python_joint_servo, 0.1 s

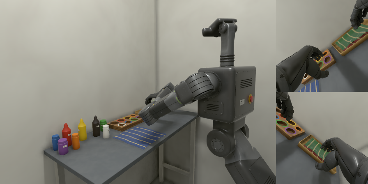R joints 38 28 -18 99 40 -67 0, 596 -200 136, 31 14 -94, 86 38 34, 57, tips 15 11 124, 21 82 125, 4 83 125, -13 84 121, -28 85 110. L joints 57 10 -63 102 1 -98 67, 540 -4 137, 34 5 -94, -93 -12 -34, 57, tips 15 -11 125, 21 -82 126, 4 -83 126, -12 -83 122, -28 -85 109. Torso joints 322. Base. Camera -380 877 448, 77 -62 -16, -63 -78 -3
right.servo_j([0.661, 0.487, -0.307, 1.726, 0.704, -1.169, -0.001])
right.gripper.move(0.057)
right.move_thumb(0.015, 0.011, 0.124)
right.move_index(0.021, 0.082, 0.125)
right.move_middle(0.004, 0.083, 0.125)
right.move_ring(-0.013, 0.084, 0.121)
right.move_little(-0.028, 0.085, 0.110)
left.servo_j([0.994, 0.173, -1.098, 1.773, 0.011, -1.711, 1.176])
left.gripper.move(0.057)
left.move_thumb(0.015, -0.011, 0.125)
left.move_index(0.021, -0.082, 0.126)
left.move_middle(0.004, -0.083, 0.126)
left.move_ring(-0.012, -0.083, 0.122)
left.move_little(-0.028, -0.085, 0.109)
torso.move(0.322)
base.move(0.000, 0.000, 0.000)

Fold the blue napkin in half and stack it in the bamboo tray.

right.servo_j([0.661, 0.487, -0.307, 1.722, 0.705, -1.167, -0.003])
right.move_thumb(0.015, 0.010, 0.124)
left.servo_j([0.995, 0.170, -1.099, 1.768, 0.011, -1.708, 1.176])
left.move_thumb(0.015, -0.011, 0.124)
base.move(-0.048, 0.031, 0.023)
